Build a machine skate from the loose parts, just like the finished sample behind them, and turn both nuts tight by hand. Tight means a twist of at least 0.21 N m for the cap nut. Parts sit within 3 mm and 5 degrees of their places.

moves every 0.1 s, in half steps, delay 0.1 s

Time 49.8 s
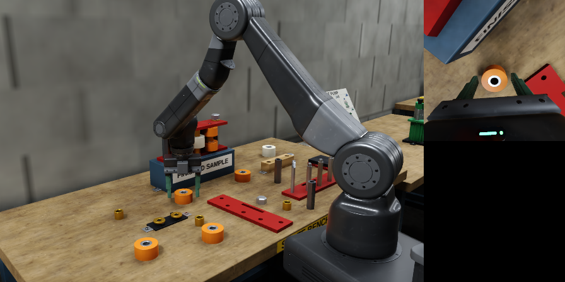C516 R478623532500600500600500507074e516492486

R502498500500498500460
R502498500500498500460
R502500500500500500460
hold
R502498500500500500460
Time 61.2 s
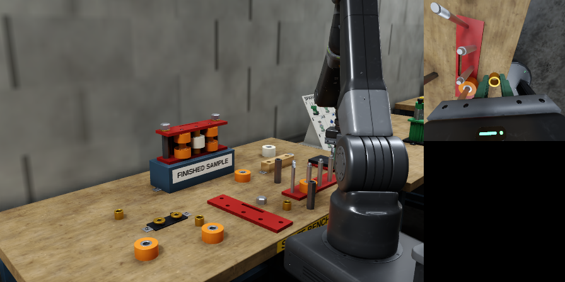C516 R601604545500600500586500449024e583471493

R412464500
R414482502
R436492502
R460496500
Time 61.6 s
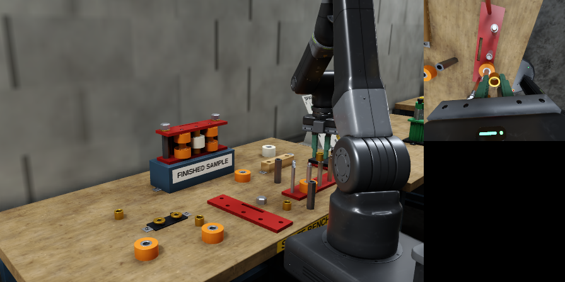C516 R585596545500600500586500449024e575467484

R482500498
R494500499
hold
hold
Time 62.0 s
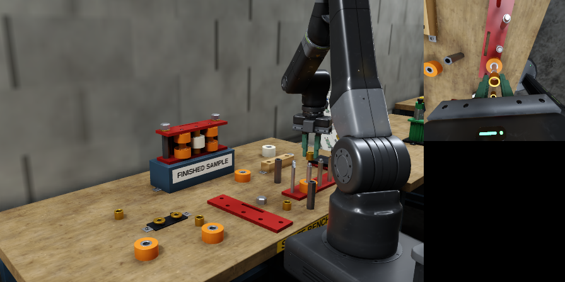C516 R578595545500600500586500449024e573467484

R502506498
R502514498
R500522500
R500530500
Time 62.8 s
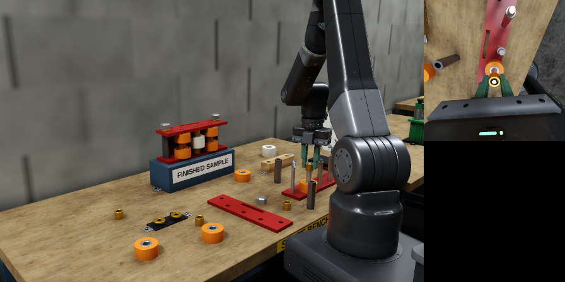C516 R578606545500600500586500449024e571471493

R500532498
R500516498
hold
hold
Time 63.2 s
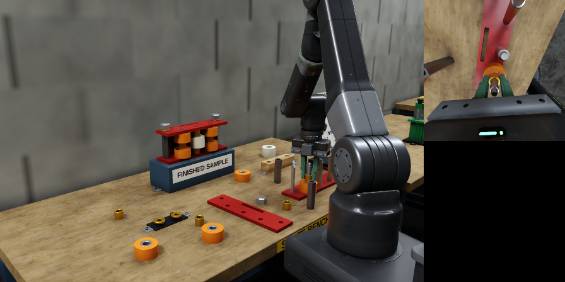C516 R578614545500600500586500449024e570475499

hold
R500498498500500500513
hold
hold
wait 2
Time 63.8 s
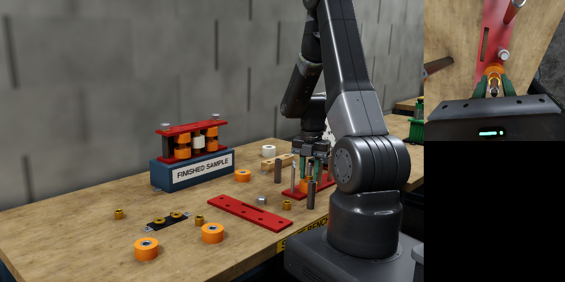C516 R578614545500600500586500449037e570475499

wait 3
R500486498
R500468498
R498440496
R493420493500500500538
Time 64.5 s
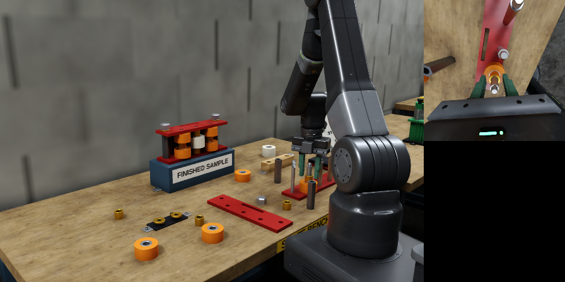C516 R578611545500600500586500449037e570474497

R478420480
R461434465
R440460451
R424484438
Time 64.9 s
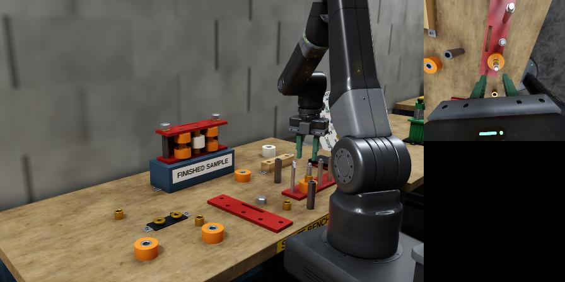C516 R573595541500600500586500449037e571466481

R416500433
R414508431
R414512431
R416514431
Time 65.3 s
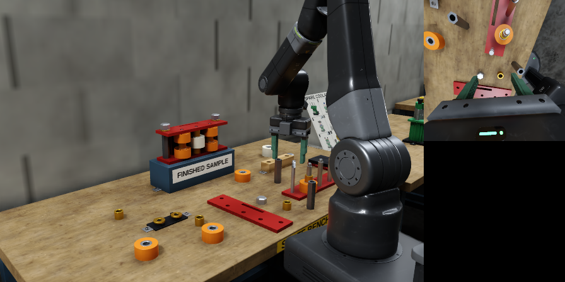C516 R555593528501600500586500449075e566463470

R416514431
R414514433
R414516433
R414516433
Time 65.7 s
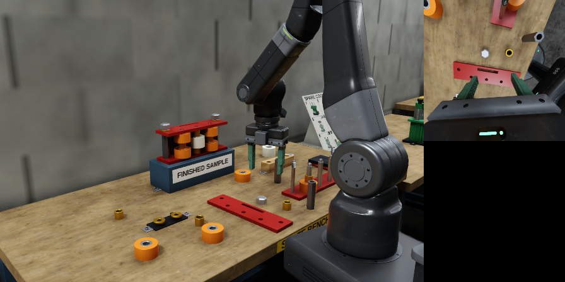C516 R536596513501600500586500449075e559463464

R414514431
R414514431
R414516433
R412516433
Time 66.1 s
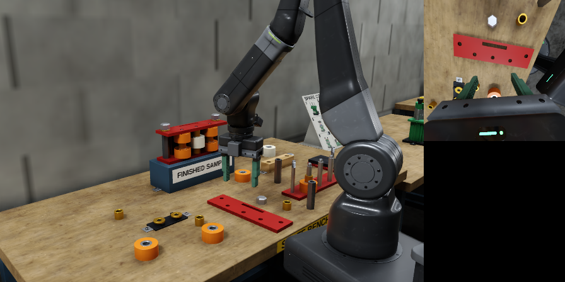C516 R517600498501600501586500449075e550464459

R414514433
R414514433
R414516433
R414516433
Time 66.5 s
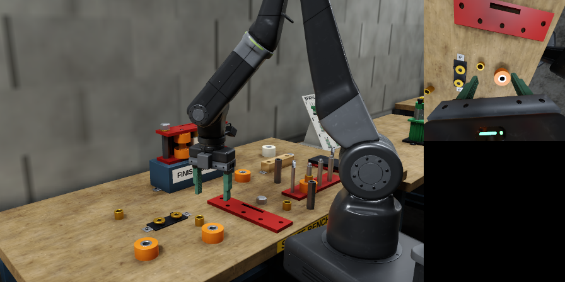C516 R498603483501600501586500449075e539467454

R414514433
R414514433
R414516433
R418518435
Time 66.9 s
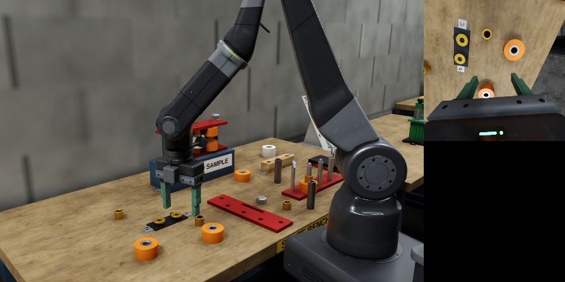C516 R479606468501600501586500449075e528472447

R431524446
R448532458
R470532477
R487526491
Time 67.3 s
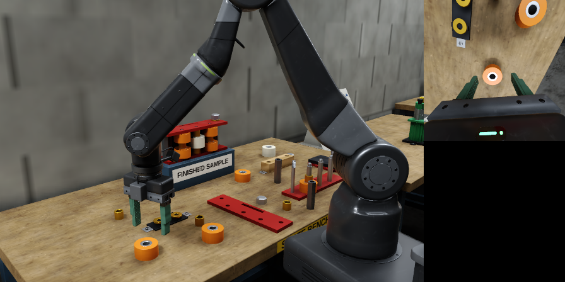C516 R463612456501600501586500449075e517479440

R498514498
hold
hold
hold
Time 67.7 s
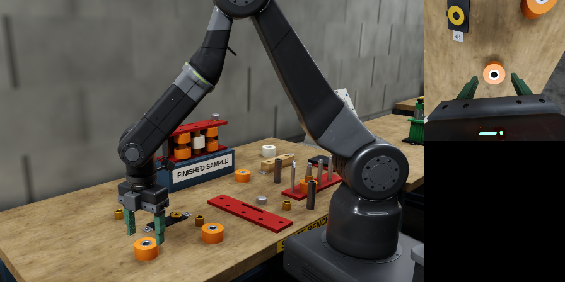C516 R461616455500600500586500449075e513481440

hold
hold
hold
R502498502
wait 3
R502506502
R502514502
R502524502
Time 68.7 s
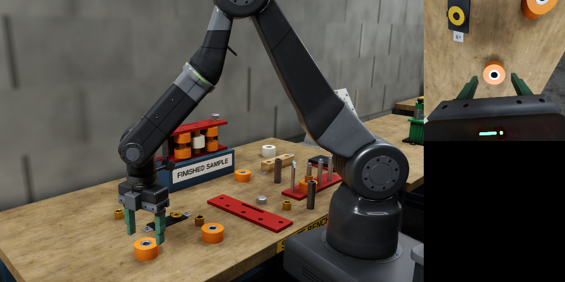C516 R461616455500600500586500449075e513482440

R502530500
R502524500
R502516500
hold
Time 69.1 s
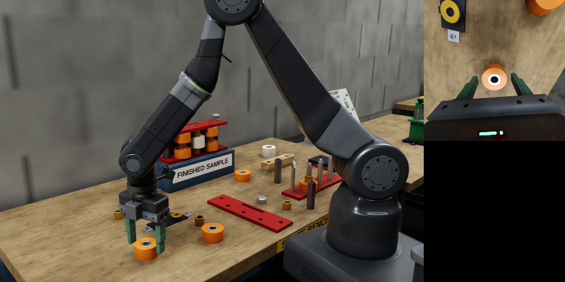C516 R461621455500600500586500449075e509485440

hold
R502498502500500500460
R502498502500500500460
R502498500500500500460
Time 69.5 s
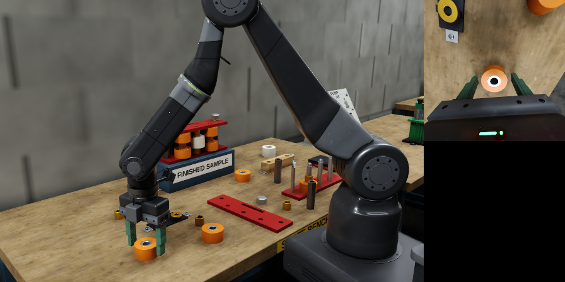C516 R462623455500600500586500449075e509486440

R502498500500500500460
R502498500500500500490
R502498500500500500490
R502498500500500500490
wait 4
R504488502
R508476505
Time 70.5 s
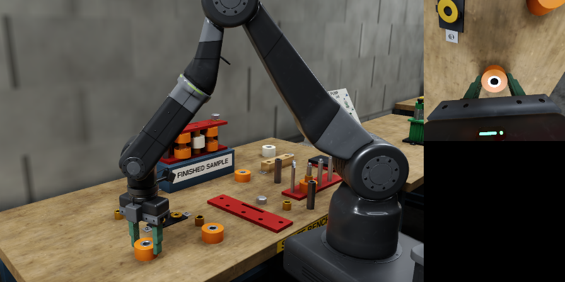C516 R462623455501600500586500449055e509486440

R526464518
R543460532
R562464547
R575472558
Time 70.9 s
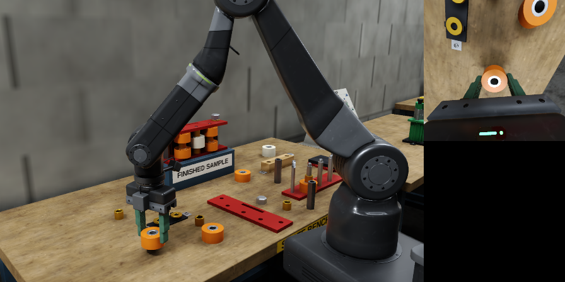C516 R467616459500600500586500449055e515480442

R582474563
R584476563
R584478563
R584478563
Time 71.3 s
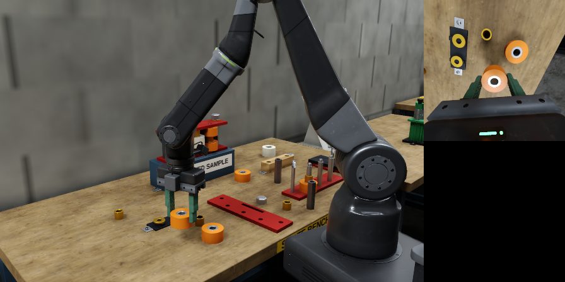C516 R481611471500600500586500449055e527473450

R584476563
R584476563
R584476563
R584476565
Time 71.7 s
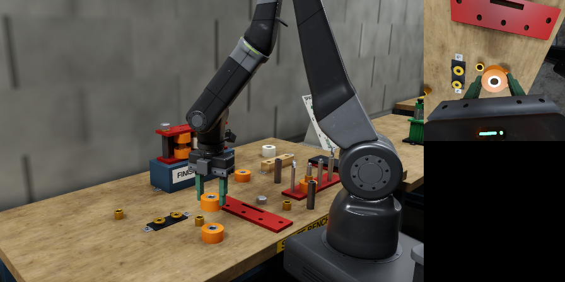C516 R502606486500600500586500449055e539468456

R584478565
R584478563
R582476563
R582476565
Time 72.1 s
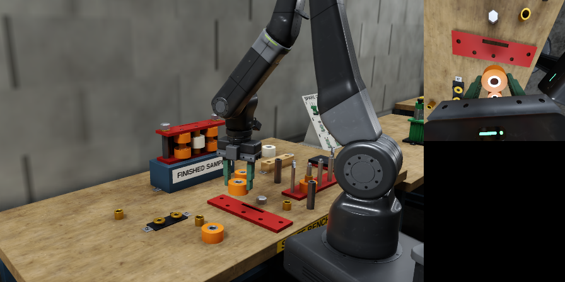C516 R520601500500600500586500449055e551464461

R582478565
R582478565
R584476565
R584476565
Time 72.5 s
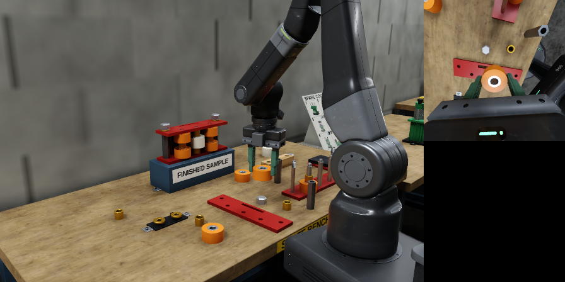C516 R538596514500600500586500449055e560463465

R582478563
R582480565
R582486565
R582492565
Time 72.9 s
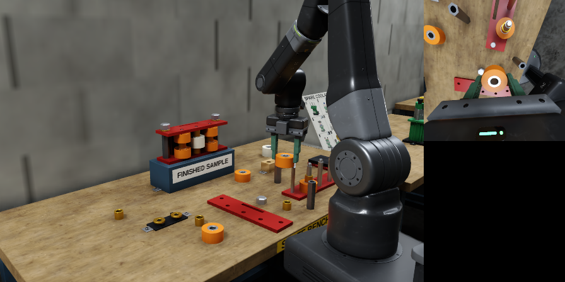C516 R556592529500600500586500449055e567462469

R580496561
R571498556
R550498540
R530498523
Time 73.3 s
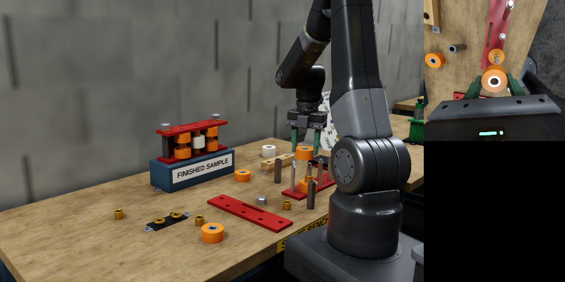C516 R574591542500600500586500449055e572465478

R513498511
hold
R500498500
hold
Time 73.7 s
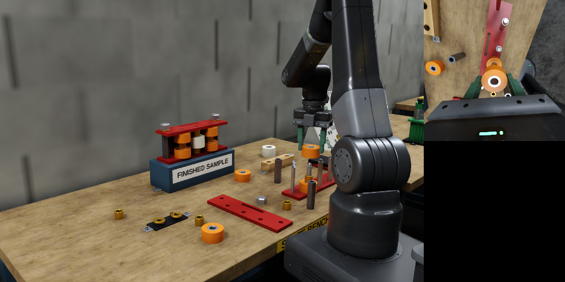C516 R578591545500600500586500449055e573466481

hold
hold
R498498496
hold
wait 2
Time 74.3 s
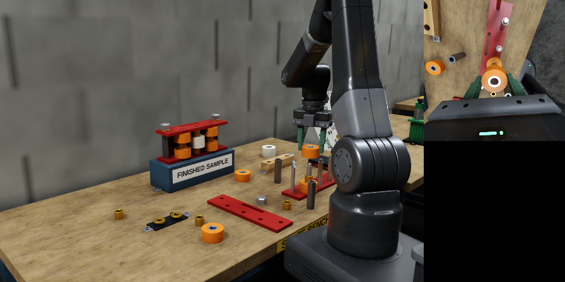C516 R578591545500600500586500449055e573466481

R500506498
R500514498
R500524498
R500530498
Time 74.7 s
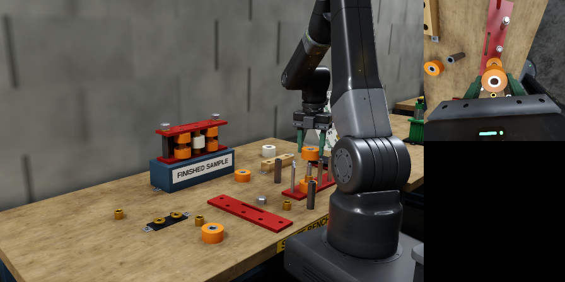C516 R578593545500600500586500449055e573466482

R500532498
R500532498
R500538498
R500540498
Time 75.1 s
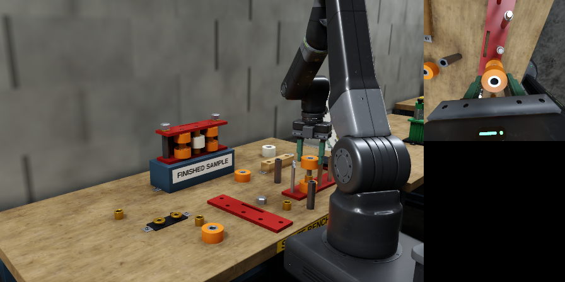C516 R577601545500600500586500449055e572469488

R500528498
R500514498
hold
hold
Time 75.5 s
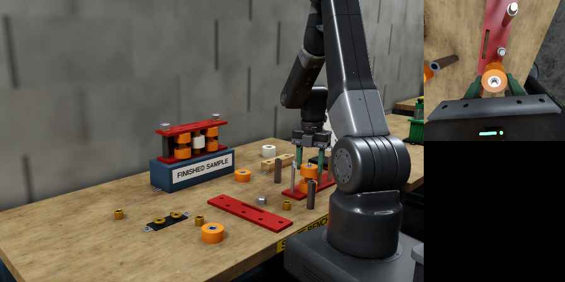C516 R577607545500600500586500449055e571472493

R500498498
hold
R500498498500498500512
hold
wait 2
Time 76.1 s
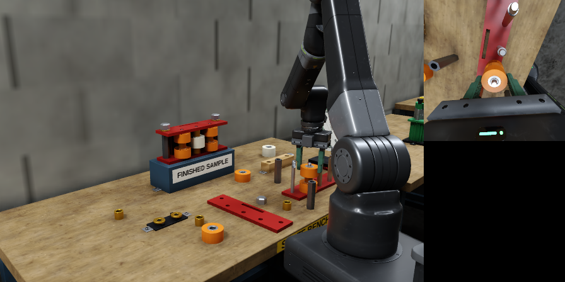C516 R577607545500600500586500449056e571472493

hold
R500500498
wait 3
R500486498
R498468496500500500476
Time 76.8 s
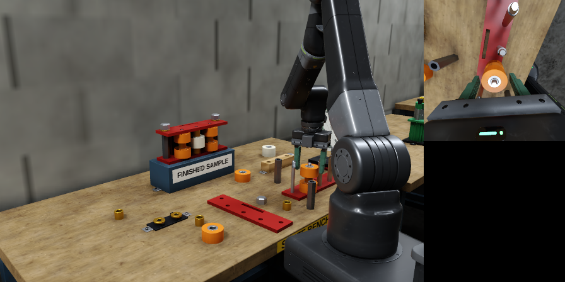C516 R577607545500600500586500449067e571472493

R487450493
R473440490
R448448482
R426464476
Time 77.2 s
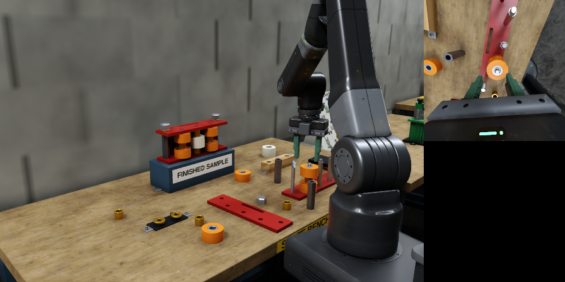C516 R573596544500600500586500449044e571467485

R409484472
R401498469
R399508469500500502500
R399512469
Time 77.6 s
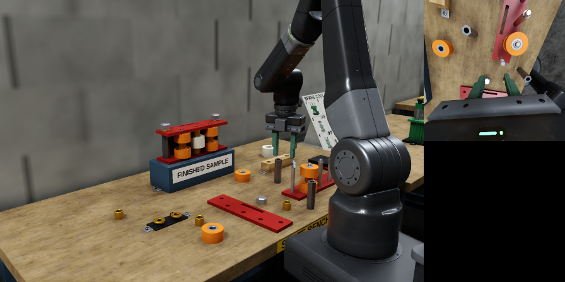C516 R553593538501600500586499449043e565465477

R399514467
R399514469
R399516469
R399516469
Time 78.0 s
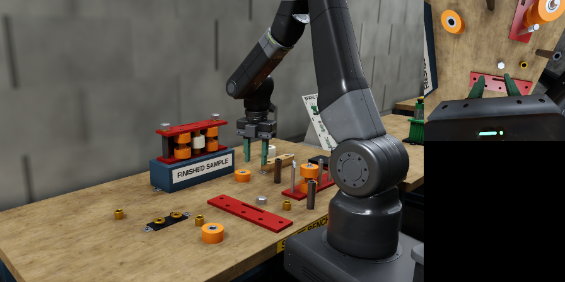C516 R530596531501600500586500449043e555467475

R399516471
R399516469
R399516469
R399516469
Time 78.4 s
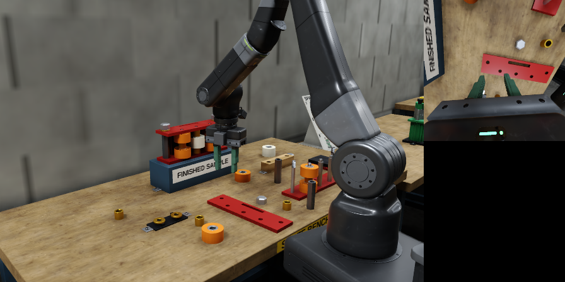C516 R508600524501600500586499449043e543470474

R399516471
R399514471
R401514469
R401514469
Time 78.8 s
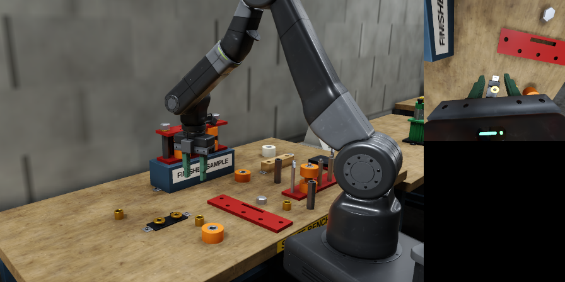C516 R488603518501600500586500449043e530476473

R401514469
R401516471
R401516471
R401514469
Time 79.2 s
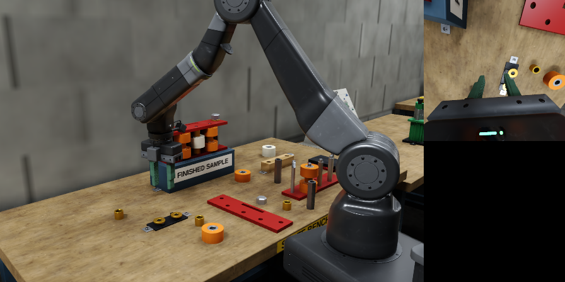C516 R463607511501600500586500449043e518483470

R403514468
R407516470
R424524477
R442532481
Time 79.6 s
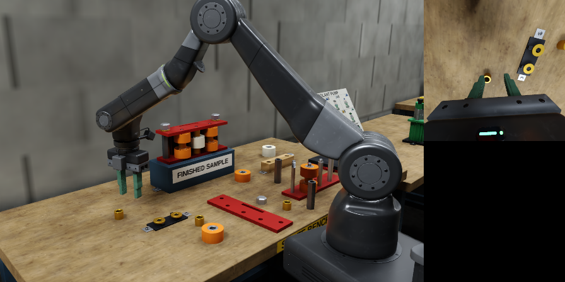C516 R441611504501600500586500449043e505493467

R467530489
R488522495
R500512500
hold
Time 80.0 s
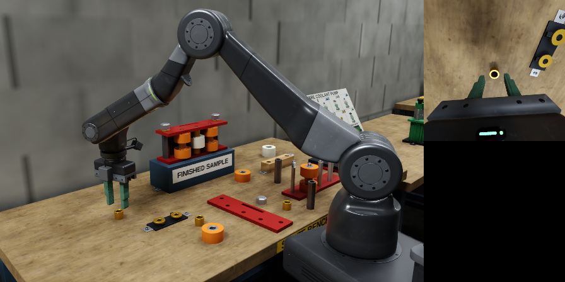C516 R434617502500600500586500449043e498501466

hold
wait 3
R504496500
hold
R504498500
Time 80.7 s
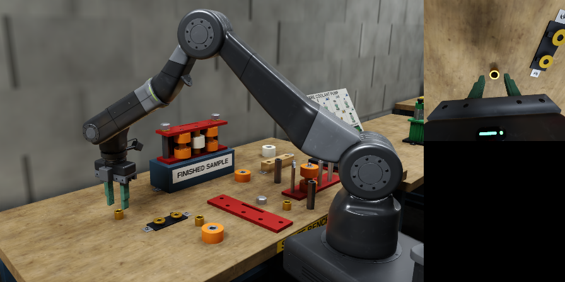C516 R434617503500600500586500449043e498501466

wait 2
R504504500
R504510500
R502518500
R502524500
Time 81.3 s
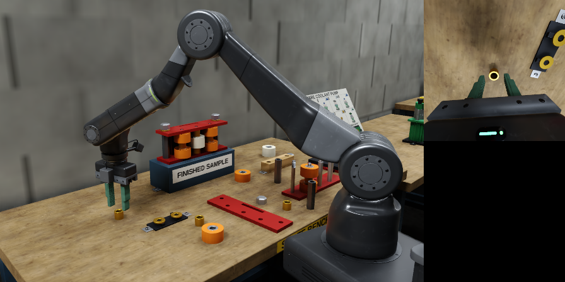C516 R435618503500600500586500449043e498502467

R502522500
R504514500
hold
hold
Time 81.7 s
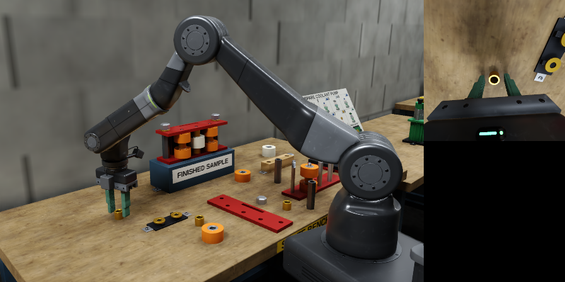C516 R435623503500600500586500449043e496504467

R502498498500502500460
R502498498500502500460
R502498500500500500460
R502498500500498500467
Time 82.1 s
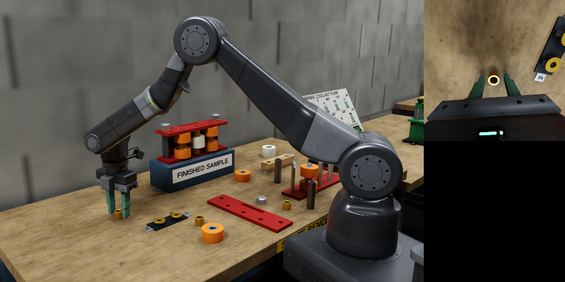C516 R435623503500600500586500449033e496504467

hold
hold
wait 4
R506486501
R512474503
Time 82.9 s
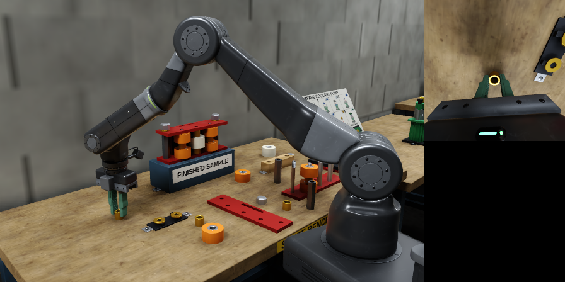C516 R435623503500600500586500449024e496504467

R531464509
R554458517
R579462525
R593472530
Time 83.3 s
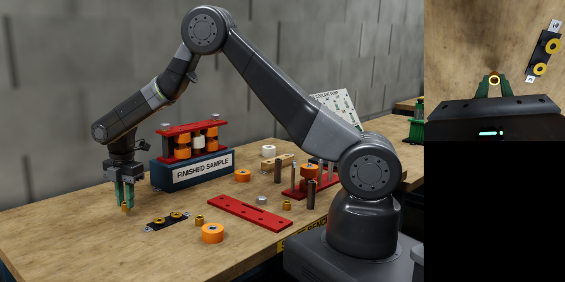C516 R441617505500600500586500449024e501497468

R601476533
R603476533
R603476533
R601476533
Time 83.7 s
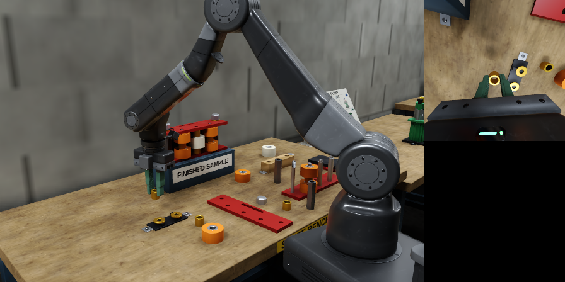C516 R463611512500600500586500449024e514487471

R601476533
R603478533
R603478533
R603476533
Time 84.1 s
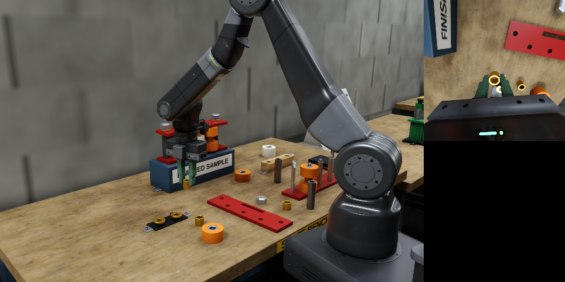C516 R485607520500600500586500449024e527478475

R601476533
R601478533
R601478535
R603476535
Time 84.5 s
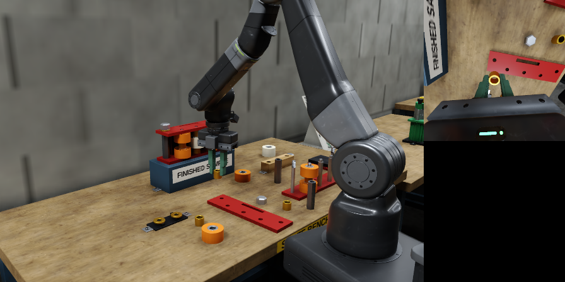C516 R507602527500600500586500449024e540472477

R601476533
R601478533
R601478533
R601476533
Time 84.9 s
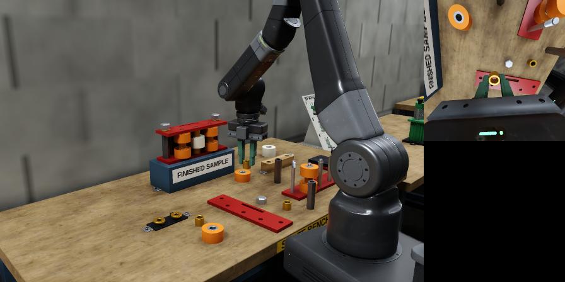C516 R527598534500600500586500449024e553469479

R601478533
R601480535
R601486535
R601492535
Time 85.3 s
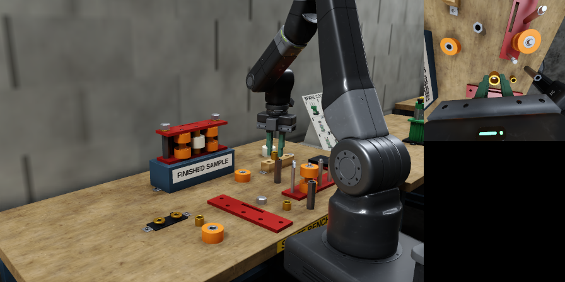C516 R552592543500600500586500449024e563467480

R603500535
R601504535
R595508534
R587510529
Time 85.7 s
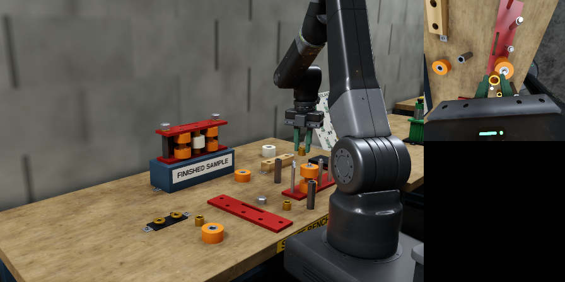C516 R574592550499600500586500449024e572468485

R564508520
R537504513
R514502505
R504500500
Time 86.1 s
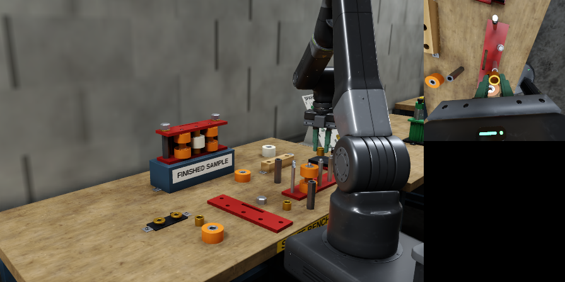C516 R589594555500600500586500449024e577470491

hold
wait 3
R496498496
hold
hold
